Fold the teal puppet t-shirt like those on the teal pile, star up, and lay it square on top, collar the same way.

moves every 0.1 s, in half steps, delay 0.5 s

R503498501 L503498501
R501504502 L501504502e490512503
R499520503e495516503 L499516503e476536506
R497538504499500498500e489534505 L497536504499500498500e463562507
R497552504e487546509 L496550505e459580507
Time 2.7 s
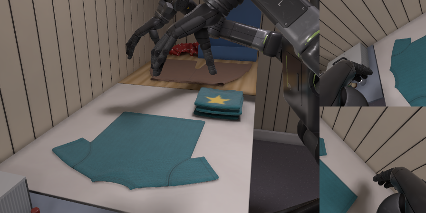C522 R488555515500600500400500509096t515488623i521606624m504606625r487607622l472604602e555536573 L515538408500600500600500491096t515512623i521394624m504394625r487393622l472396602e578533352

R499558503e485552510 L496556502499500498500e462582506
R501550502500500500500e485550510 L501548502e469572505
R503544501e483550506 L503544501e469568505
R503536501e482544505 L504536503e470560506
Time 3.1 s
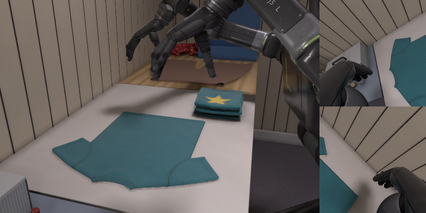C522 R488558515500600500400500509096t515488623i521606624m504606625r487607622l472604602e555537573 L515541408500600500600500491096t515512623i521394624m504394625r487393622l472396602e576536352

R503538501e483546506 L504540503e468562507
R504538503e480548506 L504538503e466560508
R504538503e480550506 L503538501e466560508
R504534503e480548506 L504532503e475550504
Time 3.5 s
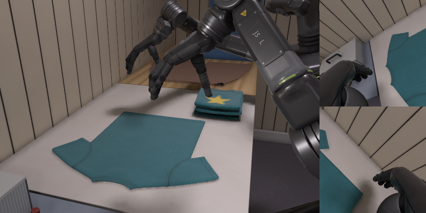C522 R487569515501600500400501509096t515488623i521606624m504606625r487607622l472604602e552547575 L514552409501600500600499491096t515512623i521394624m504394625r487393622l472396602e569552353

R505526502e481542503 L507526501e484538499
R509514500501500502500e480538501 L510516502501500502500e485530501
R509498500 L510502502
R507492501 L507494501
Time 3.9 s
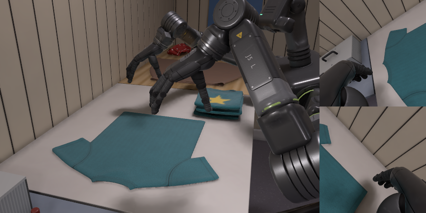C522 R487578515501600500400501509096t515488623i521606624m504606625r487607622l472604602e548557577 L514561409501600500600499491096t515512623i521394624m504394625r487393622l472396602e563564354

hold
hold
hold
hold
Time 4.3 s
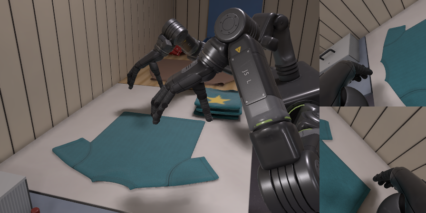C522 R488583515500600500400500509096t515488623i521606624m504606625r487607622l472604602e545566578 L515567409500600500600500491096t515512623i521394624m504394625r487393622l472396602e559573355

R496504502t500505501i500495501m500494500r500495500l500496502 L484506513498502501500t500495501i500505501m500506500r500506500l500504502e498496501
R495506503498502501500t500511501i500489501m500489500r500489500l500492504 L470512520t500489501i500511501m500511500r500511500l500508504e496490505
R490510503t500511501i500488501m500488500r500488500l500492504 L457516526500502500500t500489501i500512501m500512500r500512500l500508504e495490503
R488512504500504500500t500512500i500488500m500488500r500488500 L451518527501504502500t500487500i500512500m500512500r500512500e488494508
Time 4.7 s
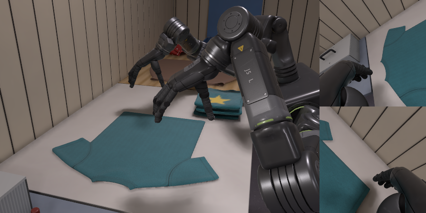C522 R488582515500600500400500509096t515488623i521606624m504606625r487607622l472604602e544566578 L516565408500600500600500491096t515512623i521394624m504394625r487393622l472396602e558573355

R488512504500504500500t500512500i500489500m500488500r500488500l501494503 L446522530501504502500t500488500i500511500m500512500r500512500l501506503e477500516
R487514505500504500500t500512500i500489500m500488500r500488500l501490503 L440524533500504500500t500488500i500511500m500512500r500512500l501510503e466504522
R485514505500504500500t500513500i500489500m500488500r500488500l500486502 L434526538500504500500t500487500i500511500m500512500r500512500l500514502
R485516505500504500500t500511500i500489500m500488500r500488500l500486501 L431528540499504503500t500489500i500511500m500512500r500512500l500514501
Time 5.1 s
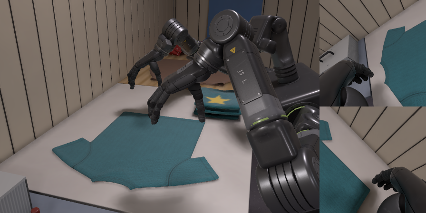C522 R487583515500600500401500510087t515496624i521597626m504598625r488599622l472599605e544566578 L511568411500600500600500490087t515504624i521403626m504402625r488401622l472401605e558572355

R484514504501506502500t500503500i500498500m500499500r500495500l500493500 L425530543499506503500t500497500i500502500m500501500r500505500l500507500
R485516505501506502500t501517497i500491498m500495499r500496500l500495500 L422532542t501483497i500509499m500505499r500504500l500505500
R484518504500506500500t500501500i500497500m500497500 L421532543501506502500t500499500i500503500m500503500
R482518505t500501500i500498500m500499500 L418532546501506502500t500498500m500502500
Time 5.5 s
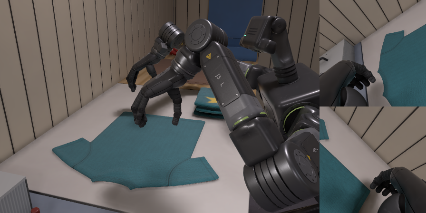C522 R484586516500600500401500513058t515510624i521583626m504583625r488584622l473588609e543568577 L499572417501600500599499487058t515490624i521417626m504417625r488417622l473411609e554571358

R482518505498506501500t501513497i500491499m500495499 L416534547501506502500t499505501m500501500e454506550
R480518506498506501500t500499500i500501500m500499500 L416534547499506503500e454512555
R482518505500506500500i500502500 L415534545499506503500m500501500
R482520505500506500500t499491502 L415534545501506502500
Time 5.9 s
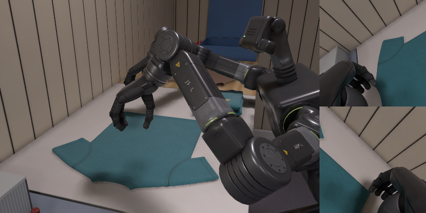C522 R480590516500600500401500517036t515524623i521573625m504576625r488575622l472577609e542569576 L483579425500600500599500484036t516476623i521427625m504424625r488425622l473423609e545573365

R482518505501506502500 L419532543501504502500
R482516505501504502500 L421530543501504502500
R484514504500504500500 L423530543501504502500
R484516504500506500500 L428528539499504503500
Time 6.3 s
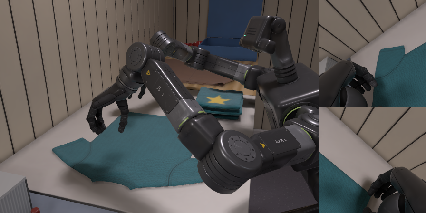C522 R476594517500600499402500520029t516527623i521570625m504572625r488574622l472576609e541571576 L466586434500600500598500479037t515479624i521427626m504427625r488426622l472424609e536575375

R486514503 L431526537499504503500
R487514502500504500500 L437524534499504503500
R488512504498504501500 L442522532501504502500
R490510503498504501500 L447518529501504502500
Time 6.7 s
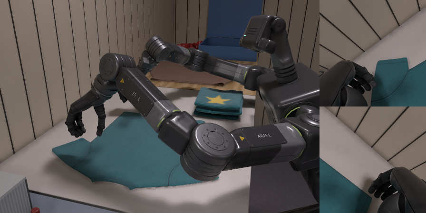C522 R472598518500600500403500524037t515521624i521573625m504573625r488574622l472576609e540573574 L449593443501600500597500476037t515479624i521427626m504427625r488426622l472424609e527577388

R490508503500504500500 L455514525501504502500
R492506502 L463512521
L480506513
hold
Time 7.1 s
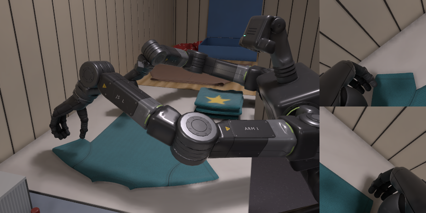C522 R469601518500600500404500527037t515521624i521573625m504573625r488574622l472576609e539574573 L435599451500600499596500473037t515479624i521427626m504427625r488426622l472424609e522577403

hold
hold
hold
hold
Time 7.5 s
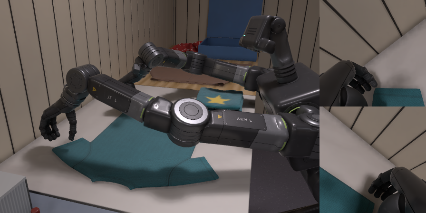C522 R466603519500600500404501529037t515521624i521573625m504573625r488574622l472576609e538575572 L425603456500600500596500470037t515479624i521427626m504427625r488426622l472424609e520575420

hold
L508496498
R504496500
L508498498
hold
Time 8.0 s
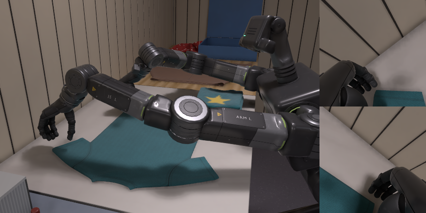C522 R466603519500600500404500529037t515521624i521573625m504573625r488574622l472576609e538575572 L425603456500600500596500471037t515479624i521427626m504427625r488426622l472424609e520574423

hold
hold
R504512500501500502500 L507510496
R507524501500500504500 L509524495501500502500
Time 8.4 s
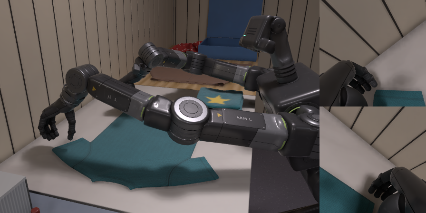C522 R467603519500600500404500529037t515521625i521573625m504573625r488574622l472576609e539575572 L425603456500600500596500471037t515479624i521427626m504427625r488426622l472424609e520575422

R507534501 L510536493500500504500
R507530501502500504500 L508532494
R507522501 L506522495501500502500
R504512500 L505510497
R503508501 L504506500e500500500
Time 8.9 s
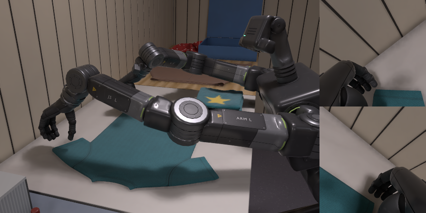C522 R467604519500600500404500529037t515521624i521573625m504573625r488574622l472576609e539576572 L426603456500600500596500471037t515479624i521427626m504427625r488426622l472424609e519576421

R503506501 L504506500
R500506500 L504506498
R500506500 L503504501
L503504501
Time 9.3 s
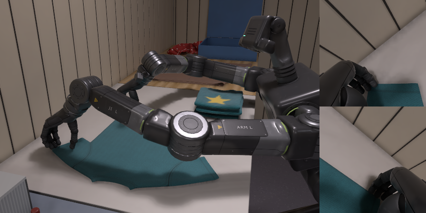C522 R468610519498600501404497529037t515521625i521573625m504573625r488574622l472576609e539579574 L426610454498600500596502471037t515479624i521427626m504427625r488426622l472424609e519582414

hold
hold
R504504500499500498500t500504500i500498500m500497500r500497500l500498500 L504502500499500498500t501498500i500504500m500502500r500503500l500502500
R506504499498500496500t500506500i500496500m500495500r500495500l500496500 L506502499498500496500t500496500i500506500m500505500r500505500l500504500
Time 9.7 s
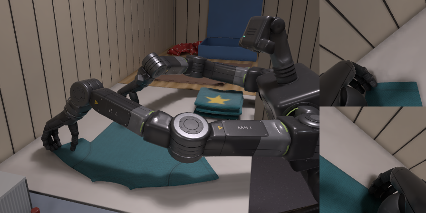C522 R468612519498600501404497529037t515521624i521573625m504573625r488574622l472576609e539580575 L427612454497600500596502471037t515479624i521427626m504427625r488426622l472424609e519582412

R506504499r500495500l500496500 L508502498498500496500i500506500r500505500l500504500
R506504499t500505500i500496500m500495500r500495500l500495500 L508502498t500496500i500506500m500505500r500505500l500505500
R506504499t500505500i500496500m500495500r500495500l500495500 L507502496t500496500i500506500m500505500r500505500l500505500
R506504499i500496500m500495500r500495500l500495500 L510502497i500506500m500505500r500505500l500505500
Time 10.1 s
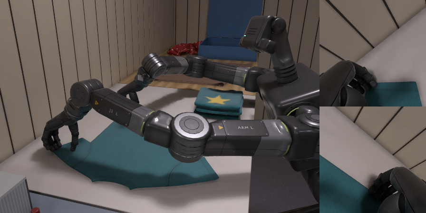C522 R468612519498600500404498529037t515521624i521573625m504573625r488574622l472576609e539580575 L427612454498600500596502471037t515479624i521427626m504427625r488426622l472424609e519582413

R506504499502502499500t501505500i500496500m500495500r500495500l500495500 L510502497t500496500i500506500m500505500r500505500l500505500
R508504498t501505500i500496500m500495500r500495500l500494500 L508502498t500496500i500506500m500505500r500505500l500506500
R508504498500500500500t501505500i500496500m500495500r500495500l500494500 L507502496t500496500i500506500m500505500r500505500l500506500
R509504500t501505500i500496500m500495500r500495500l500494500 L510502497t500496500i500506500m500505500r500505500l500506500
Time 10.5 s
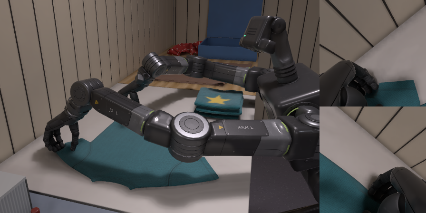C522 R469612519500600499404500529027t514526624i521568625m504567625r488568622l472570609e539580575 L428612454499600500596501471027t515475624i521434626m504433625r488433622l472430609e519582413

R507504501t501505500i500496500m500495500r500494500l501494500 L510502497t500496500i500507499m500505500r500505500l500506500
R506504499t500505500i500496500m500495500r500494500l501494500 L510502497t500496500i500507499m500505500r500505500l500506500
R506504499t500505500i500496500m500495500r500494500l500494500 L508502498t500496500i500506499m500505500r500505500l501506500
R508504498t500506500i500495500m500495500r500494500l500494500 L508502498t500495500i500505499m500505500r500506500l501506500
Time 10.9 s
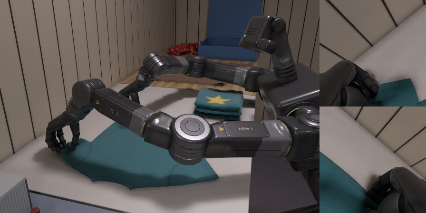C522 R470612518500600500404500530016t514531624i521563625m504560625r488561622l472563609e539580575 L429612454499600500596501471015t515470624i521442626m504439625r488439622l472437609e520582411

Rt501506500i500495500m500494500r500494500l500494500 Lt500495500m500505500r500506500l500506500
Rt500506500i500494500m500494500 Lt500494500m500505500r500506500
Rt500504500i500493500m500498499 Lt500493500i500502500m500505500
Rt500503499i500492499 Lt501488496i499507497m500503498
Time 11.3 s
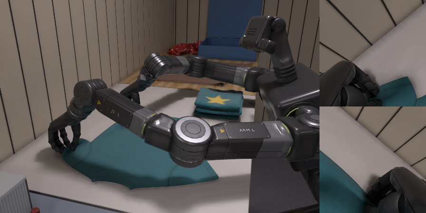C522 R471612518500600499404500529007t515535625i521559625m504555626r488554622l473556610e540580575 L430612453499600500596501471004t515466624i521449625m504445625r488445622l472444610e520583409

Rt500506498i500495498m500496498 Lt503470487i498518492m501509495
Rt502523491i499488495m501491496 Lt506456475i496526487m501513492
Rt505538481i498480491m501486494 Lt507452471i497527485m501514492
Rt507548470i497474486m502484491
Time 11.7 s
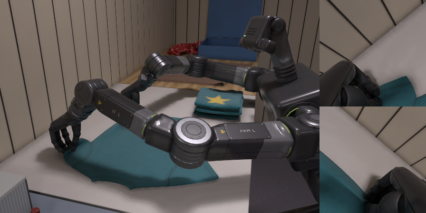C522 R472611518499600499404500529000t515538626i521555627m504551627r487548622l472549610e540580575 L431612453499600500596501471000t515464625i521449626m504450626r487452622l472451610e520583408

Rt507547471
Ri498473486m504486492
hold
hold
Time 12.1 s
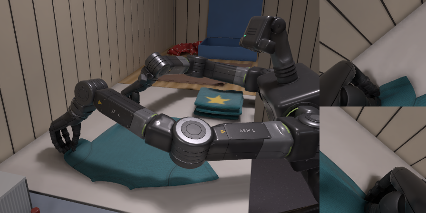C522 R472612518500600499404500529000t515539625i522553626m504551626r488547622l472549610e540580575 L431612453499600500596501471000t514463625i521450626m505452625r488453622l472451610e520583408

hold
L502502499
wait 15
R503500501501500502500 L504492498
R503496501502500504500 L504482498502500504500
R503494501503500505500 L506472499503500505500
R504492500503500505500 L508466498501500506500
R506490499501500506500 L513464498501502506500
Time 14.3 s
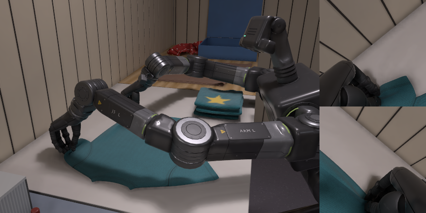C522 R472612518500600499404500529000t515540625i522553626m503549626r488547622l472549610e540580575 L431612453499600500596501471000t515462625i522449626m504452625r488453622l472451610e520583408

R506488499502500508500 L514464497502502508500
R508488498502500508500 L518462495502500508500
R508488498503500510500 L521460494503500510500
R510488497503500510500t506546471 L525460492505500509500
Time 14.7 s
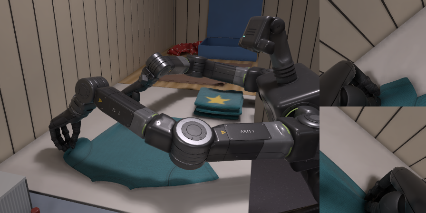C522 R472611518497600501404497529000t515541625i522554626m503549626r488547622l472549610e540580576 L431608453497600501596503471000t515462625i522449626m504452625r488453622l472451610e520582406

R510488497503500510500 L528464493505500509500
R510490497504500507500 L532466493504500507500e513492469
R511490499502500508500 L536468491502500508500
R513488498503500510500 L537468490502500508500
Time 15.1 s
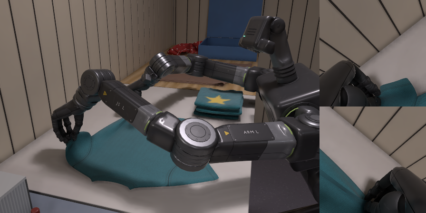C522 R473609518492600502405492529000t516541625i522554626m503549626r488547622l472549610e540579577 L433601452492600502595508471000t515462625i522449626m504452625r488453622l472451610e522581402

R514492497503500510500 L539472489503500510500
R513492495503500510500 L541476488503500510500
R513492495502500508500 L541480488504500507500
L528488493502500504500
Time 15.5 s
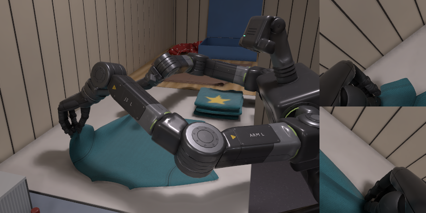C522 R474607517486599504405485529000t516541625i522554627m503549626r488547622l472549610e541578577 L439594451485599504594515471000t515462625i522449626m504452625r488453622l472451610e524580395

R504498500501500502500
R501500502
L501498502
hold
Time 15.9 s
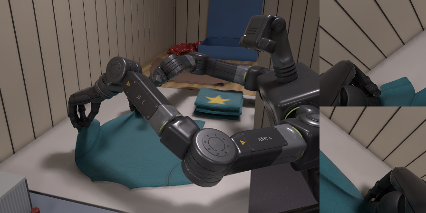C522 R476605516479598506407478528000t516541625i522554627m503549626r488547622l472549610e542578578 L446589448478597506593523471000t514462625i522449626m504452625r488453622l472451610e528580387

hold
hold
R503498501 L499496503
hold
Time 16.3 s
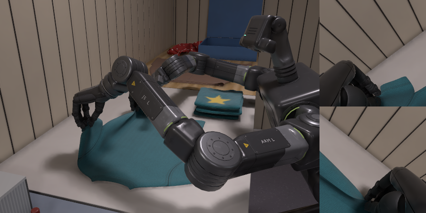C522 R476605516477597506407476528000t516541625i522554627m503549626r488547622l472549610e542577578 L448588448477597507593524472000t514462625i522449626m504452625r488453622l472451610e529580384

hold
hold
hold
R506496499502500504500 L520492494502500504500
R513494498502500508500 L537488490502500508500
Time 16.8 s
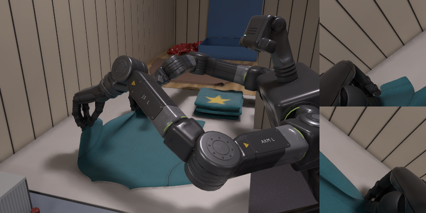C522 R477605516477597506407476528000t516541625i522554627m503549626r488547622l472549610e542577578 L448588448477597507593523471000t514462625i522449626m504452625r488453622l472451610e529580384

R516494496503500510500 L548488484503500510500
R516494496503500510500 L549492486503500510500
R514496497503500510500 L547496487502500508500
R514498497502500508500 L547498487502502508500e529504460
R514500497502500508500 L547502487502502508500e530508462
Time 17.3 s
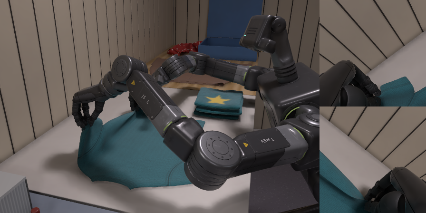C522 R477605516477597507407476528000t516541625i522554627m503549626r488547622l472549610e542577579 L449587448477597507593524471000t514462625i522449626m504452625r488453622l472451610e530580383

R516500496503500510500 L547506487505500509500e529512465
R514500497503502510500 L546510488505500509500
R514502497504502507500 L543514487502500508500
R512500496505500509500 L541516488502500508500
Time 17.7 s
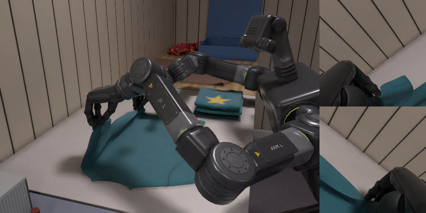C522 R479604516470595509409469528000t516541625i522554627m503549626r488547622l472549610e543577579 L458586445470595509591531472000t514462625i522449626m504452625r488453622l472451610e535582375

R514502497503498510500e502492499 L541522488502500508500
R513504498503500510500e503486501 L537524490502500508500
R513504498502500508500e502486499 L534526492503500510500
R511506499502500508500e501488497 L532530493503500510500
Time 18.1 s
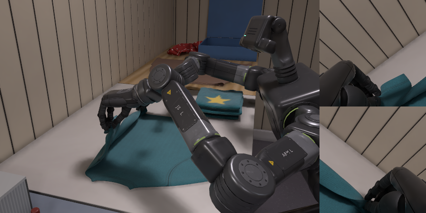C522 R482605515464593510411463527000t516542625i522555627m503549626r488547622l472549610e542578579 L467587442464593511588538473000t514462625i522449626m504452625r488453622l472451610e541584367

R511508499502500508500e501490497 L530532494504502507500
R509508500503500510500e500490496 L526532494502502508500
R508508498503500510500e498488492 L523536493502500508500
R506508499503500510500e498490496 L518536495502500508500
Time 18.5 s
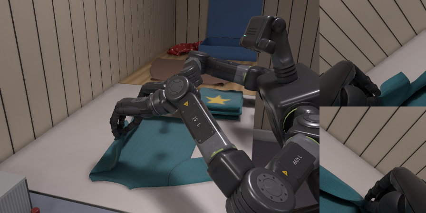C522 R484605514458590512414456526000t516542625i522555627m503549626r488547622l472549610e543576579 L475591440458590512586544473000t514462625i522449626m504452625r488453622l472451610e548588360

R506506499502500508500e498488492 L514532497504500507500
R505506502504500507500e499490494 L511530499502500508500
R505506502503500505500e499490494 L509526500501500506500
R505506502501500506500e499490494 L505524502501500506500
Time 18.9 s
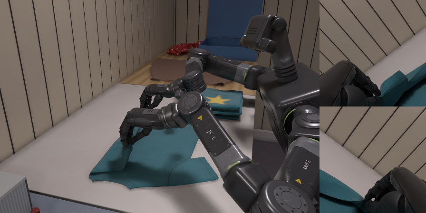C522 R485607514453587514417451526000t516542625i522555627m503549626r488547622l472549610e543574579 L480598438453587515583550474000t514462625i522449626m504452625r488453622l472451610e556591355

R503506501i496471485e499490494 L504522500
R501502502501500502500e500492496 L503512501502500504500
L503502501501500502500
hold
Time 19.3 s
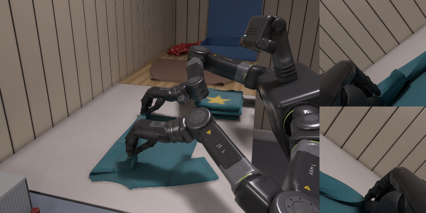C522 R486608513448584516420445524000t516542625i522555627m503549626r488547622l472549610e543571578 L483605437448584516580555475000t514462625i522449626m504452625r488453622l472451610e561594352

hold
hold
hold
hold
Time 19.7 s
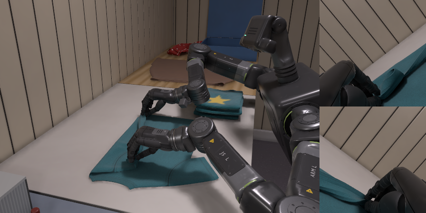C522 R486610513445582516422443524000t516542625i522555627m503549626r488547622l472549610e543569577 L483609437445582517578557476000t514462625i522449626m504452625r488453622l472451610e563596351

hold
L495498503
L489500505
L488500506
L489500505
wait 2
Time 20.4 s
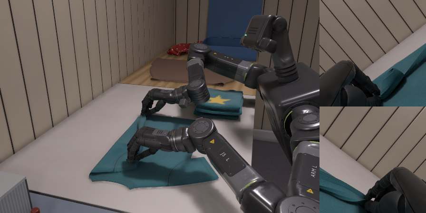C522 R486610513445582516421443524000t516542625i522555627m503549626r488547622l472549610e543569577 L483610437445582517578557476000t514462625i522449626m504452625r488453622l472451610e563596351

L501498502
hold
hold
hold
